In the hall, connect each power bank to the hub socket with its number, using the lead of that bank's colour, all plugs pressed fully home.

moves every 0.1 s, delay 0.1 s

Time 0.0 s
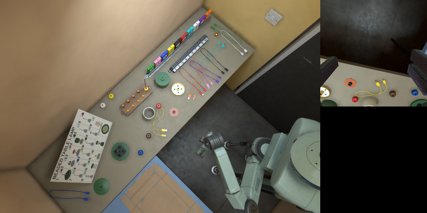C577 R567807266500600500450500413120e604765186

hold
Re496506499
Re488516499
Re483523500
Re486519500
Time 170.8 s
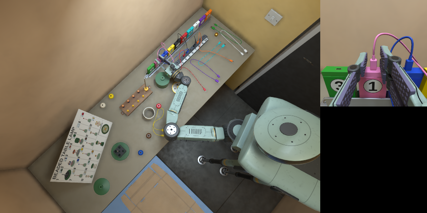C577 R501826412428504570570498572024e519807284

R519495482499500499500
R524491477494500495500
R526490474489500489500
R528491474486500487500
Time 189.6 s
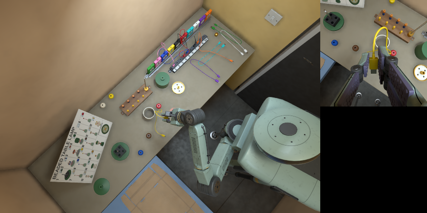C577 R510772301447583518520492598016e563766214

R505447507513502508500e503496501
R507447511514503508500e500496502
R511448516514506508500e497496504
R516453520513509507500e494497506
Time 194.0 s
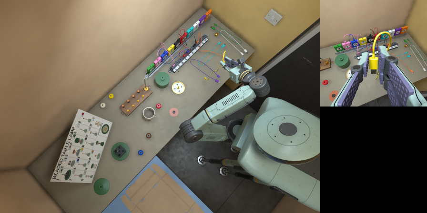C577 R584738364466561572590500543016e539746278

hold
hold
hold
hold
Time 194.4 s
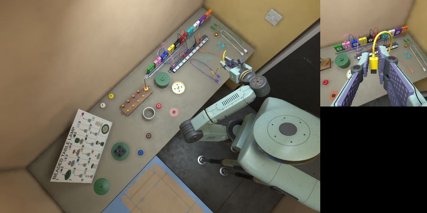C577 R584738364466561572590500543016e539746278

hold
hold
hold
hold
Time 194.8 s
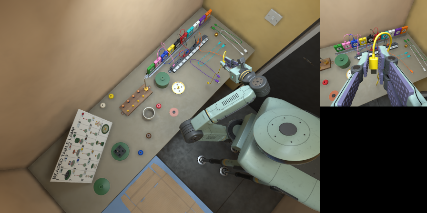C577 R584738364466561572590500543016e539746278

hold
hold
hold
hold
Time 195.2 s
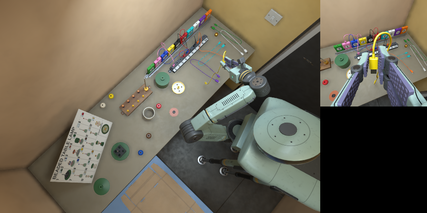C577 R584738364466561572590500543016e539746278

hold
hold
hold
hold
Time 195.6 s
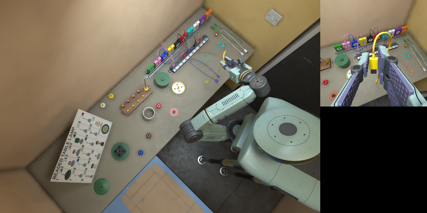C577 R584738364466561572590500543016e539746278

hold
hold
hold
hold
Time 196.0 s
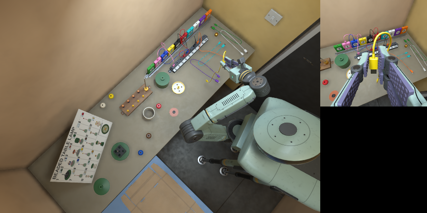C577 R584738364466561572590500543016e539746278

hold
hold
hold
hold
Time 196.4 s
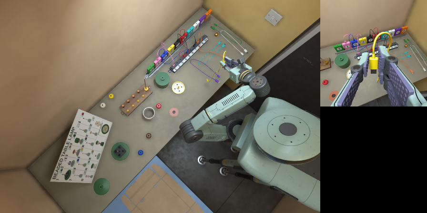C577 R584738364466561572590500543016e539746278

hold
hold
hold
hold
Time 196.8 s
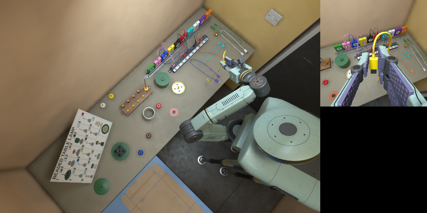C577 R584738364466561572590500543016e539746278

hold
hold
R496512508501499501500
R493524516502497502500
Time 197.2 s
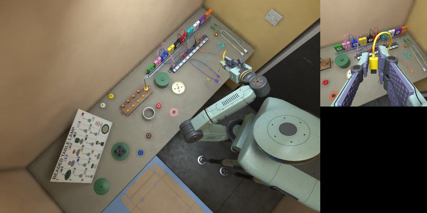C577 R584738365465560572590500543016e539746278

R490535521504496503500
R489541521504496504500e489514507
R488545521505495505500e487517514
R488545521505495504500e489516514
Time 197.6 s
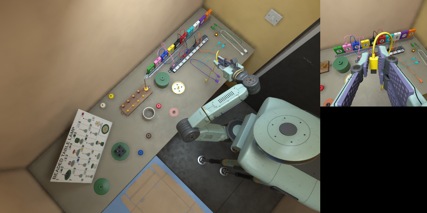C577 R578757375456553573587503550016e534753282

R488545521505495504500e488520519
R488543519505496504500e490518519
R487545520505496505500e492515515
R486543519505496504500e491521520
